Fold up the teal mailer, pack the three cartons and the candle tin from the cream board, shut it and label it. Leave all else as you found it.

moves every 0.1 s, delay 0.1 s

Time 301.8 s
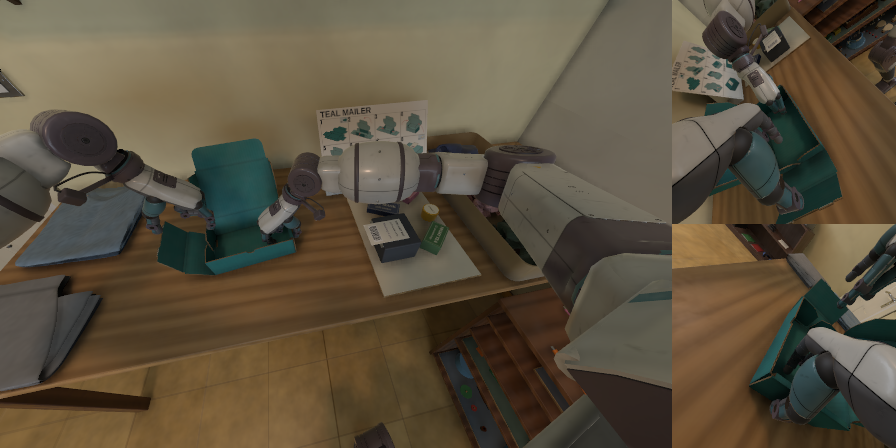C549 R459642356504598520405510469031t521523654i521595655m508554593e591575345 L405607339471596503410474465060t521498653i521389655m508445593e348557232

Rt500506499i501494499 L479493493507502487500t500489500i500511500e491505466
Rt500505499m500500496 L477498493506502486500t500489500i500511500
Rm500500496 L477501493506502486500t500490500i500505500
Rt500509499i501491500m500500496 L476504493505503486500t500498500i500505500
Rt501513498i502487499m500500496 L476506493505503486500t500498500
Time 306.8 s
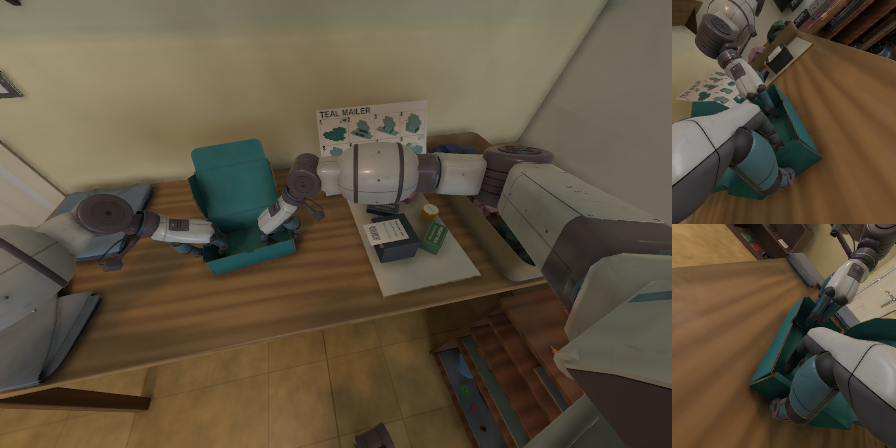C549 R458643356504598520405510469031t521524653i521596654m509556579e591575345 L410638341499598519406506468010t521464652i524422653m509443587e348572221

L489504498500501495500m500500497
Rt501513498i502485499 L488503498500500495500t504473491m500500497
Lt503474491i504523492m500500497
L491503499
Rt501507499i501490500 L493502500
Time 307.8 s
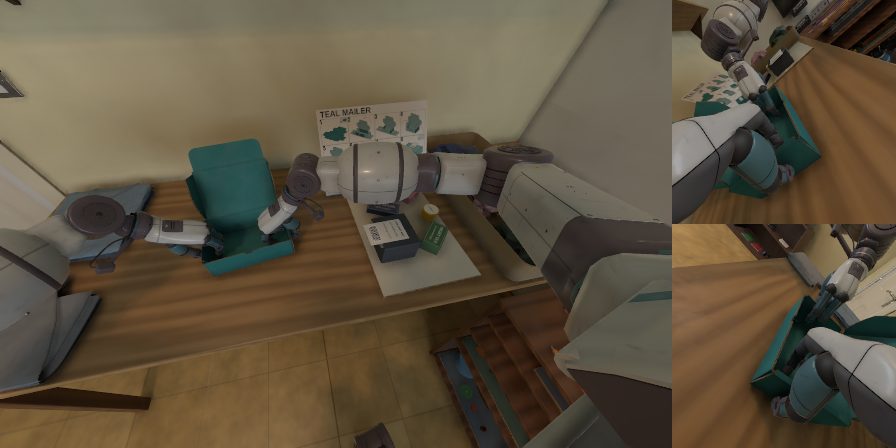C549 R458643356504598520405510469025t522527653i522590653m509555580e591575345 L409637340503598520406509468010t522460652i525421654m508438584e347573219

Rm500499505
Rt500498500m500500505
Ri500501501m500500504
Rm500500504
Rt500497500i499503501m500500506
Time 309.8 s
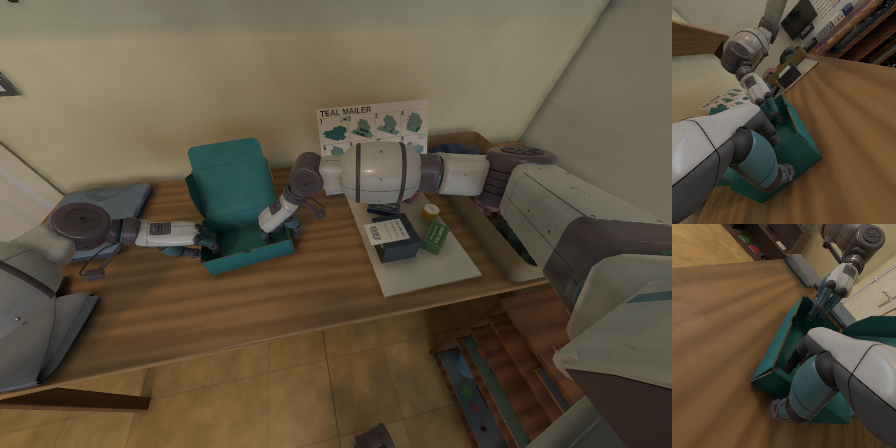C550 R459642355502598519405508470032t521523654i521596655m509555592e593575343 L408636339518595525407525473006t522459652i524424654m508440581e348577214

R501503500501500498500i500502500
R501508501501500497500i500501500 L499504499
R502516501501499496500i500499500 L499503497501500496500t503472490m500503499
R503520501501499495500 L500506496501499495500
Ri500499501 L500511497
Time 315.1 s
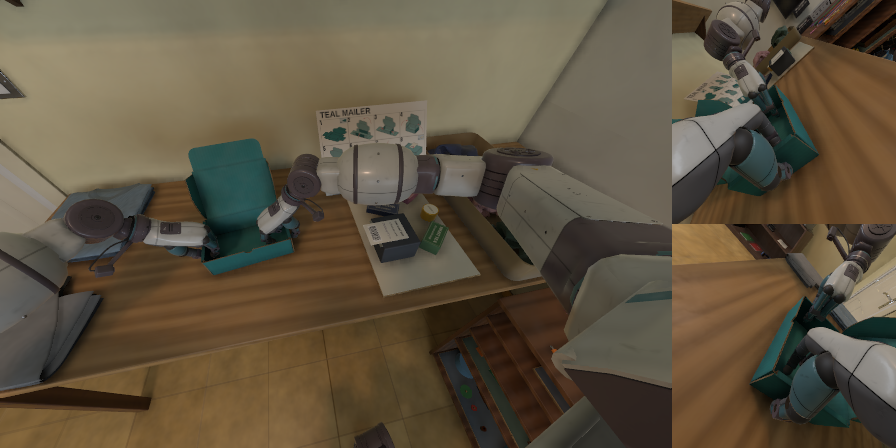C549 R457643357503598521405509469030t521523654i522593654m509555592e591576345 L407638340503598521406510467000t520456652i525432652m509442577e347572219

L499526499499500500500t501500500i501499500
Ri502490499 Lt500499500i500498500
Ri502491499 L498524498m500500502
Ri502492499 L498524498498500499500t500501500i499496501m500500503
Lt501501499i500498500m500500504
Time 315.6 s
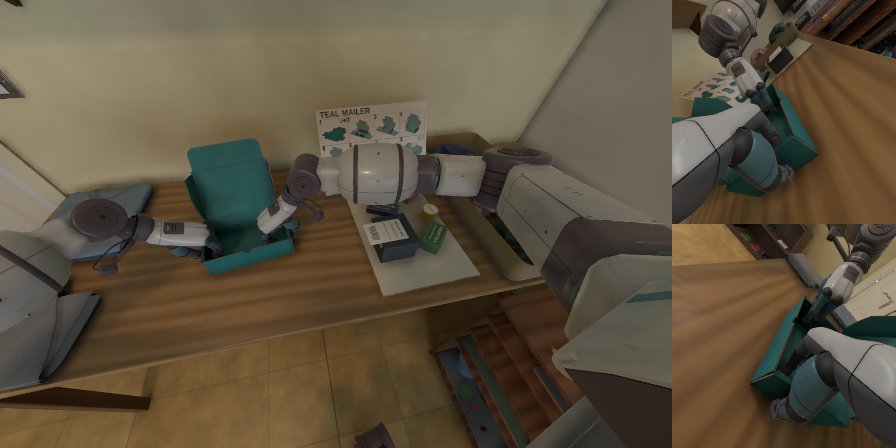C549 R457642357503598521405509469029t521523654i522590655m509555592e590576345 L408639340501598520406508467003t520460653i526431652m509443575e347572220

Ri501494499 Li500499500m500500505
Ri501495500 Lm500500506
Ri501496500 Lm500499507
Ri501497500 L497522498t501502500i500497501m501499508
Ri501498500 L498514498498500500500t500506500i498491501m500500515
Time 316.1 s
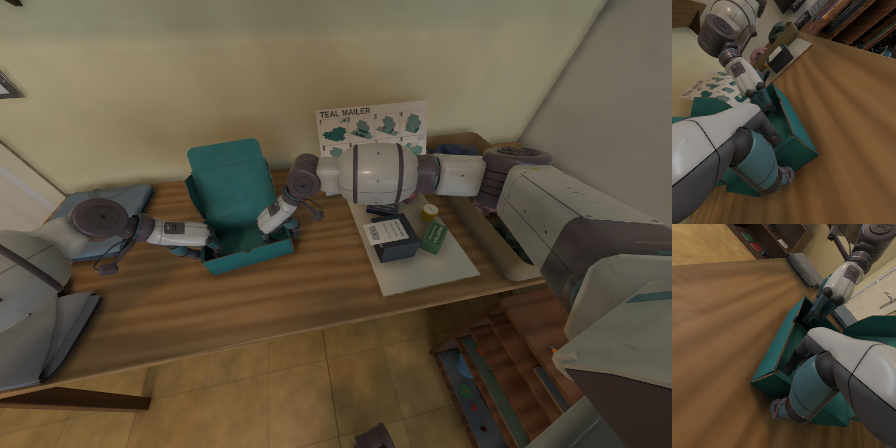C549 R458643357503598521405510469028t521523654i522589654m509555592e590576345 L408639340501598520406508467006t521462652i525428653m509443575e347572220

Ri501499500 L500505499498500501500t500510501i497486502m500502518
R505519503 L501500500498500502500t500512501i497484501m499499523
Ri500501501 L502499502498500502500t500510501i498487501m500497516
Ri500502502 L503499503498499503500i499492500m499495517
Ri500503502 L504499504498499504500m499495515
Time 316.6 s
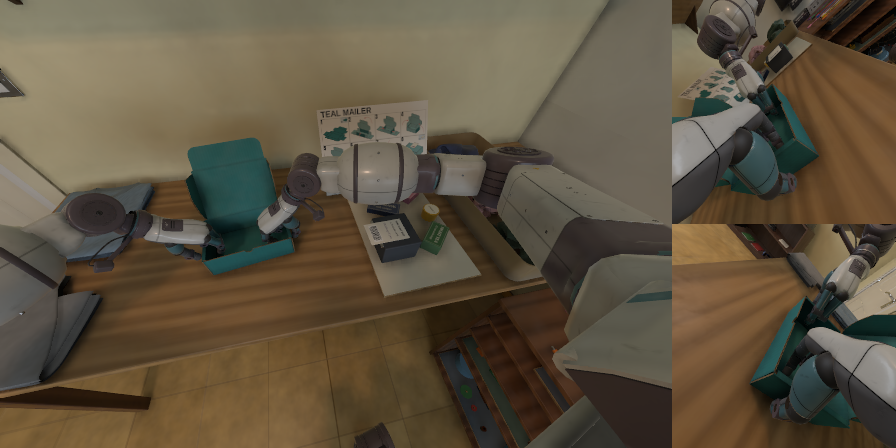C549 R458642356503598521405510469028t521523654i522589654m509555592e591575345 L408636339498598518406504467028t521475653i522409655m509444593e347570220

Ri500503502 L507500505497499506500m499496511
Ri500504501 L511501506496499509500m500501497
Ri500504501 L512510506496499509500m501504491e505493522
Ri500505501 L509519506497498508500
Ri500505501 L505522504498499505500m500502495
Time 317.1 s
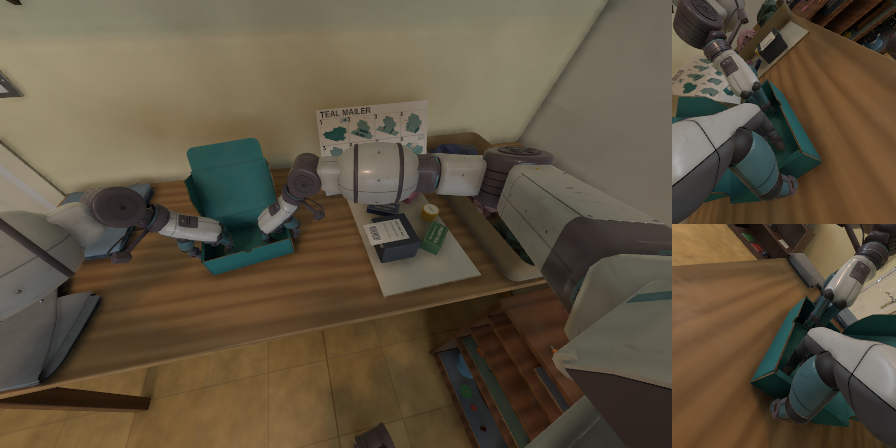C549 R458642356503598521406510469029t521523654i522590654m509555592e591575344 L412638340485598513407491465031t521477653i522407654m508443599e348567226

R504518503i500506501 L502518502m500501497
R503508502 L500514502t501499500m500501497
R502495502i500507502 L500515502
R501478502e496485506 L500515502t501498500i499498501m500501498
R500461502i500501500e499478507 L498515501t501496500
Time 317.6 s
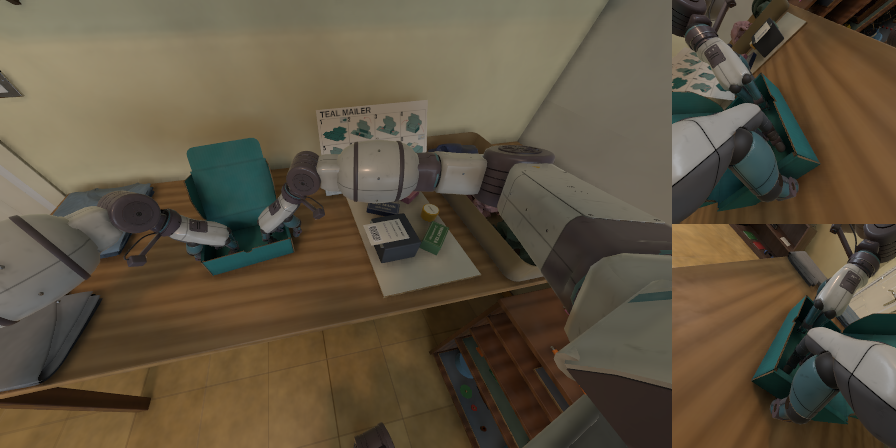C549 R459641356506598521406512469032t521523654i522596656m509555592e591575344 L414642341483598513407489464033t521481654i522411653m509445594e349569228

R500454502500501500500i500497499e502476506 Li499498501
R501457502499502501500i500496499 Lt501491499i500501500m500500497
R502463504499504504500 Lt501489499i501504500m500501496
R501469505499506507500 Lt500491499i500503500m500501496
R501477504499509510500 Lm500500496
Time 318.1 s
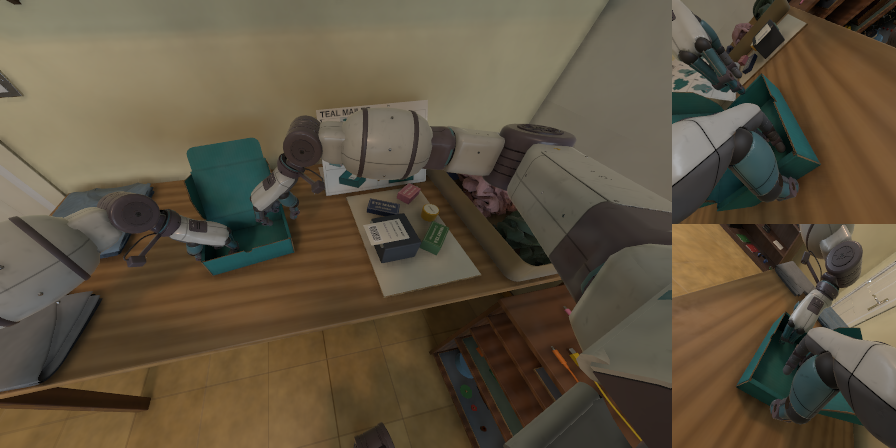C549 R460618357502598521404508474031t521523654i522593655m509555592e595564346 L414642341484598513407490465031t521481653i522411653m509446590e349569228

R501481504499510511500 Li500502501m500500496
R501490503499507508500 Lt501492499m500500496
R499497502 Lm500500496
R498502502 Lt501493499i500501500m500500496
Li500499500m500499497
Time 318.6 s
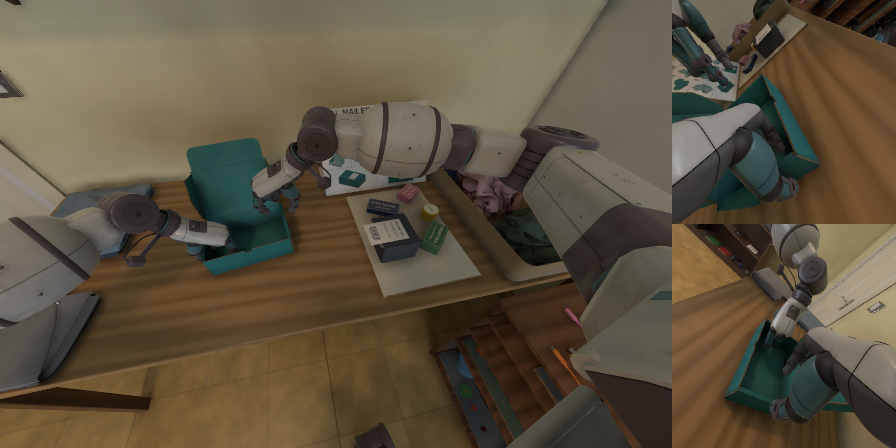C549 R460612357494598520401497483031t521523654i522593655m509555592e601565344 L414642341484598513407490465032t521481653i522412654m509446584e349569228

Lt500494500m500499500
Lt500492500i500501501
Lt500490499i500504501m500499500
R498504503 Lt501487498i501506500m500499498
R498505504 Lt501489499i501504500m500499497
Lt500490499i500502500m500500497
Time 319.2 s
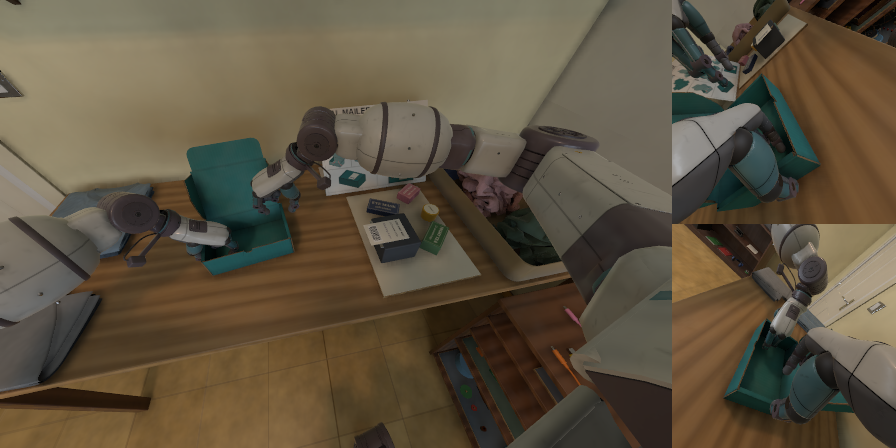C549 R460612358494598520401497483031t521523654i522593655m509555592e601565344 L414642341484598513407490465032t521481653i522412653m509444582e349569228

Lt501492499i500501500
Li500501501m500501500
Lm500500501
Lt500490499i500503500
Rt500497500i500504500m499500503 Li500503500
Rt500488502i502515502m498504522 Lm500500499
Rt500476501i505523501m497527549 Lt501490499
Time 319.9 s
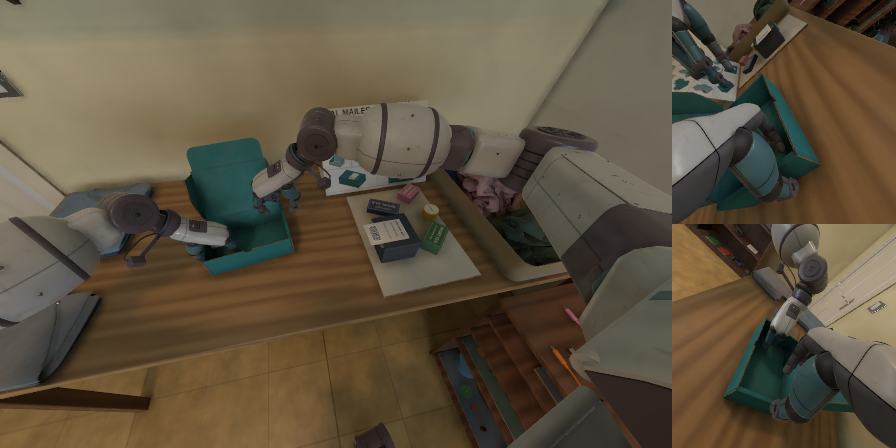C549 R460613358494598520401497483033t521522654i522596655m508554594e601565344 L414642341485598513407490465032t521481653i522412653m509445580e349569228

Rt501472499i506528499m498553554
Rt501476497i503521497m499564539
Rt500485497i504513497m500548514
Rm500527501
Rm500512498
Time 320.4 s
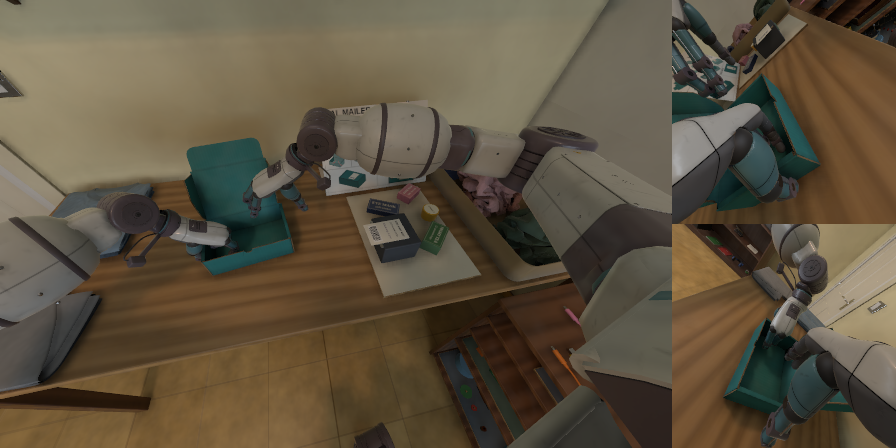C549 R460613358494598520401497483117t522488652i529628654m506622656e601565344 L414642341485598513407490465032t521481653i522412653m509445579e349569228

R498501502t500501500i500499500m500500499
R492493508500506503500t500504501i500496500m500493500
R484483516501513505500t500508501i500494500m500489500 L497515500
R478475521501518506500t500510501i500494499m500489500 L497516500
R476474523501519506500t500511500i500495498m500489500e485495507
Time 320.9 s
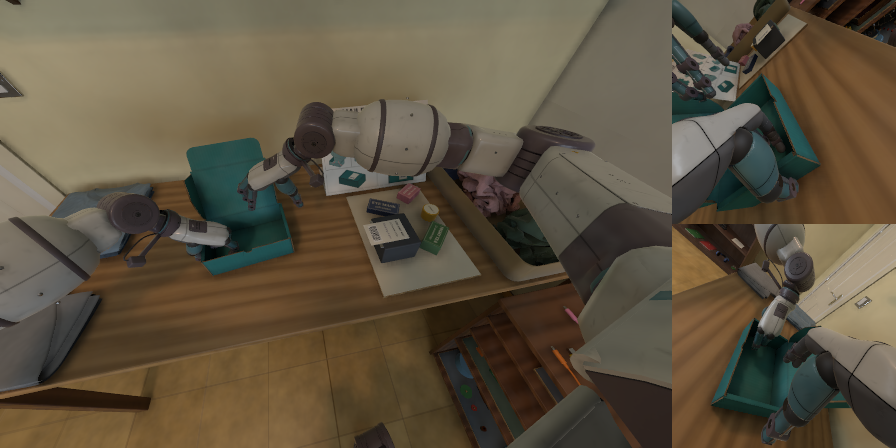C549 R456608361492597521400493494107t522493653i530620656m506620654e599565344 L414642341484598514407490465032t521481653i522412653m509445579e349570228

R476474523502519507500t500510500i500494499m500489500
R477474523502519507500t500510500i500493500m500489501
R477475522502519507500t500511500i500490500m500489500
R476474522502519507500t500511500i500489500m500490500
R476474522502520507500t500511500i500489500m500495500
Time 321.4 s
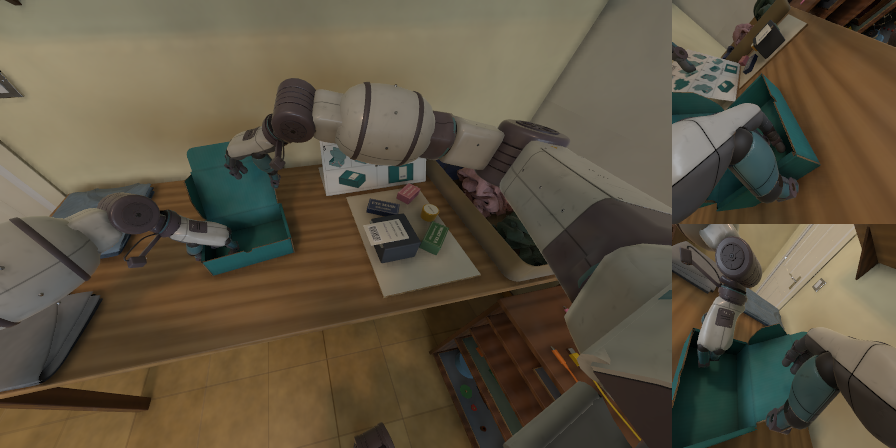C549 R443593373488596527407480529072t522511653i530606655m506601654e587565348 L414642341485598514407490464032t521481653i522412653m509445579e349570228

R476474523502520507500t500501500i500499500m500499500
R477477522503519506500t500509500i500494500m500496500
R478479522503519506500t500499500i500498500m500498500e469498507
R480484522502519507500t500503500i500495500
R482490522502519508500t500508499i500494499m500498499
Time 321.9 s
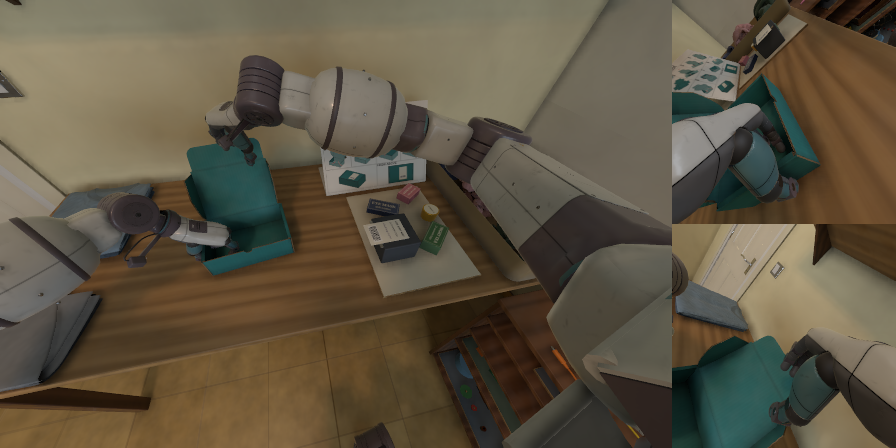C549 R434581382487593533422470555059t522518653i530599655m506597654e576565351 L414642341485598514407490465032t521481653i522412653m509445579e349570228

R485498521502519508500t499500500i500499500m500501500
R487503520502519508500t500499500
R489506520502519508500
R490508520502518509500t500499500e478513498
R489511521502517509500e479511498
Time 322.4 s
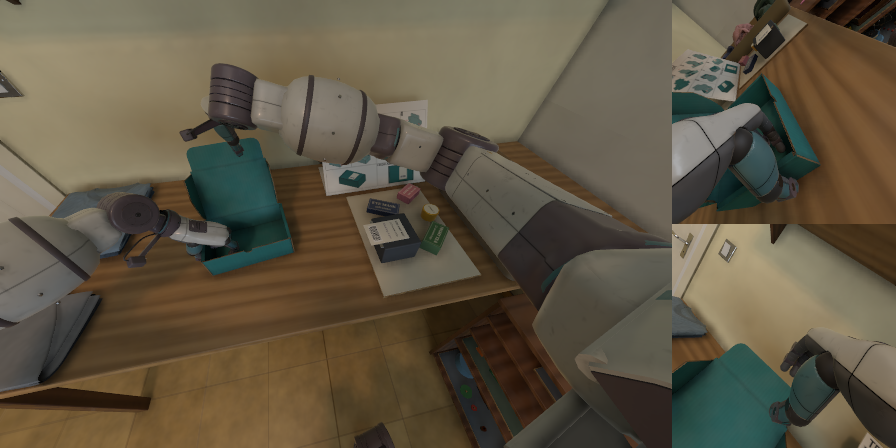C549 R428579392485591539449459575058t521519653i530597655m506597654e563569351 L414642341485598514407490465032t521481653i522412653m509445579e349570228

R489513522502516508500e478512497
R489519525502512505500
R489525528502508504500
R489533530
R489536528e491512496
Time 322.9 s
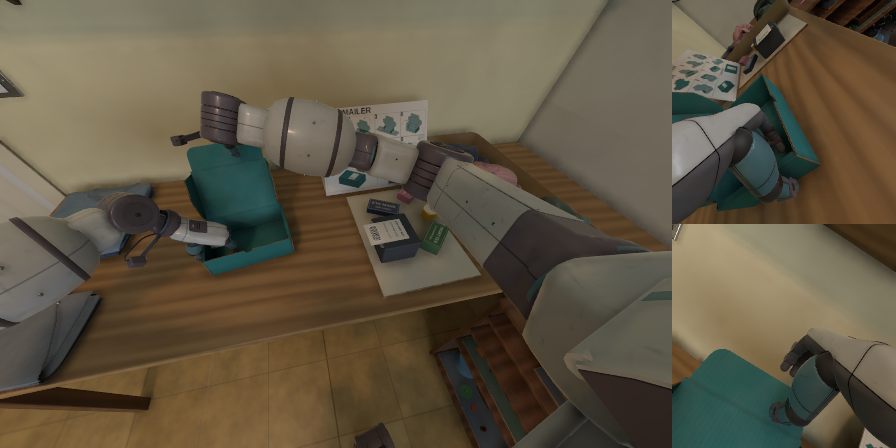C549 R422588405483588545471452583058t521519653i530597655m506597654e552577349 L414642341485598514407490464032t521481653i522412653m509445579e349570228

R494535515497500498500e495508497
R501532499492500497500t500499500i500501500m500501500e498506498
R503522491495500498500t500495500i500504500m500504500
R502515492504500501500t500494501i501500500m499500500
R501511493512500504500t499484501i500503500m500502500
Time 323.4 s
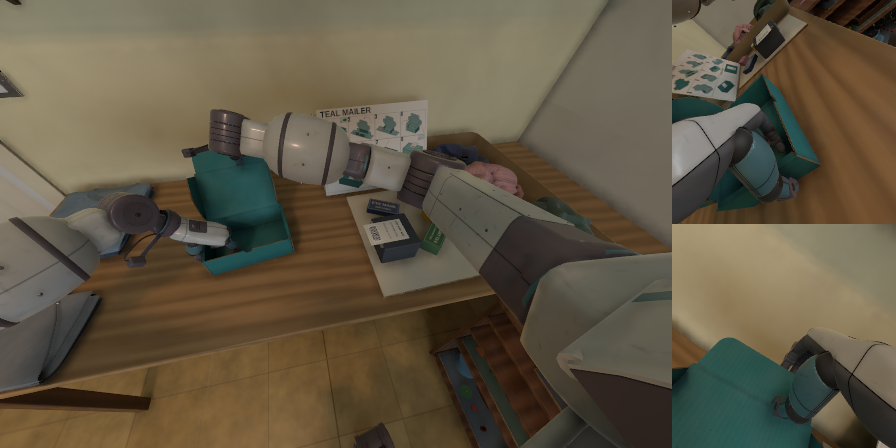C549 R422598406485589542471455584050t522529652i530600655m506600654e552581348 L414642341485598514407490465032t521481653i522412653m509445579e349570228

R501512493514500505500i500498500m500498500
R502514493515500505500t499475501i500501500m500501500
R501516493515500504500i500497500m500497500e511517492
R501517493515500504500t500483500i500498500m500498500e510516492
R501519492514500504500t500486499i500498500m500498499e509518492
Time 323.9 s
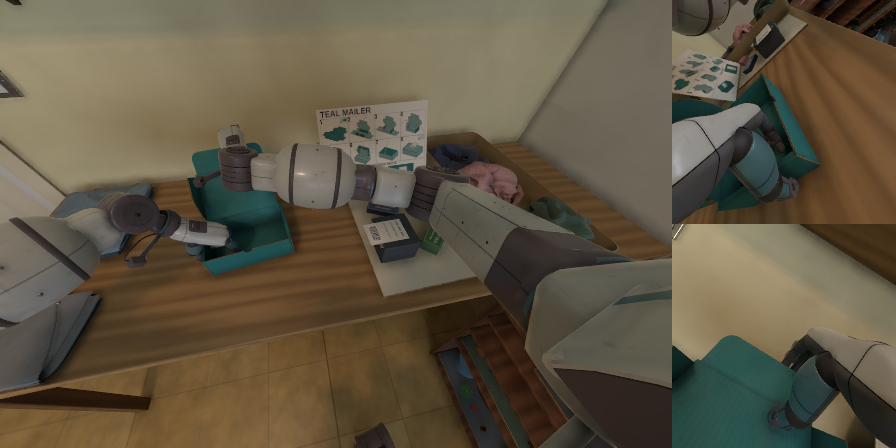C549 R422600404478576561475435572074t521511653i530605655m506605655e556588345 L414642341485598514407490465032t521481653i522412653m509445579e349570228

R502522489512499504500t500485499i500502500m500502499e509520491
R503520487511499503500t500488499i500502500m500502499
R506517482509500503500t501488499i500505500m500504499
R508514476508500502500i500505500m500505499
R508512473504500501500t501489498i500507500m500507499e510511493
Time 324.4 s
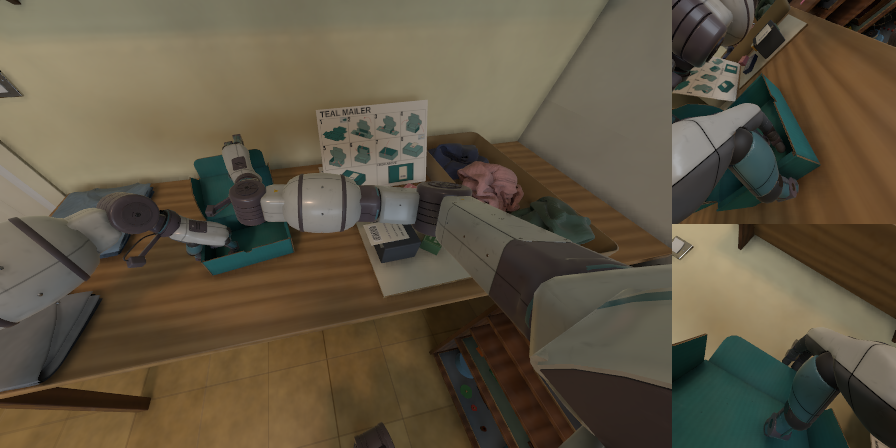C549 R425605397473562574480422559097t522496653i530613655m506613654e560595342 L414642341485598514407490465032t521481653i522412653m509445579e349570228

R508507474500500499500i500504500m500504500e508505496
R508505475496500498500t500497499i500501499m500502500e507503497
R509507474495500498500t499501500i500499500e507505496
R507506481t499506501m500499500e505504497
R503506491t499509502
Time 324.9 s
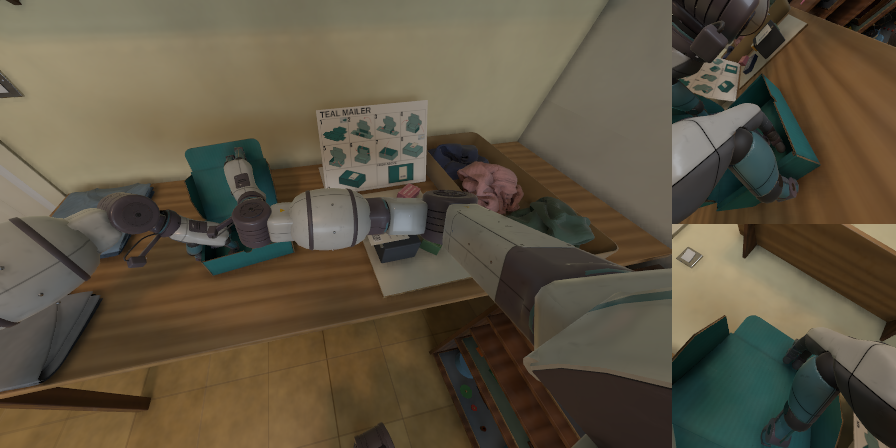C549 R430608383473564572479423560107t522490651i530617654m506617654e565599339 L414642341485598514407490465032t521481653i522412653m509445579e349570228

Rt500508502
Rt500506501
hold
hold
hold
R503482503495500498500t500502500i500498500m500497501
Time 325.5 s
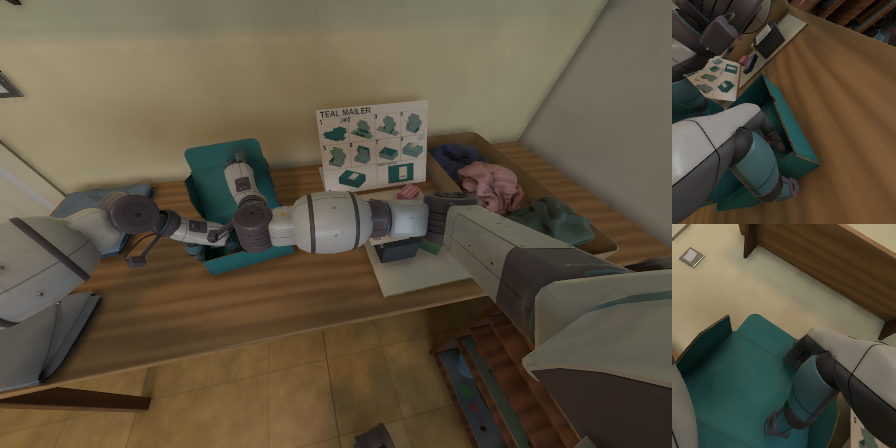C549 R430609382474564572479423560096t522500653i530617655m506617654e566600338 L414642341485598514407490465032t521481653i522412653m509445579e349570228

R506461506491500497500t500505500i500495500m500494501e502477513
R506448511490500497500m500495500e501468517
R503455515489500496500t500505500i500495500m500495500e497469516
R497462526488500495500i500498500m500499500e491471514
R491470535488500495500t500512500i500493500m500496499e485472513
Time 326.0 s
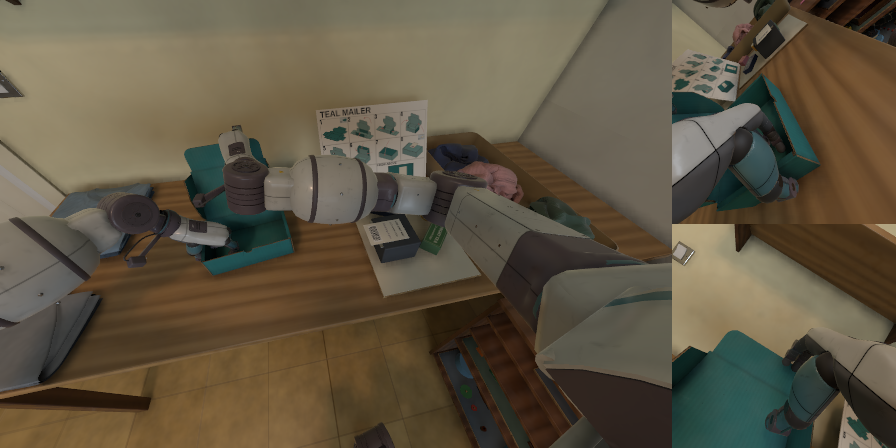C549 R433590385477575562475434571085t522505653i530611655m506610655e566590344 L414642341485598514407490464032t521481653i522412653m509445579e349570228

R486483542489500496500t500501500i500499500m500499500e482477511
R485497542490500497500e482484508
R486515538492500498500e486495503
R489529531495500499500e490503499
R494538517497500499500
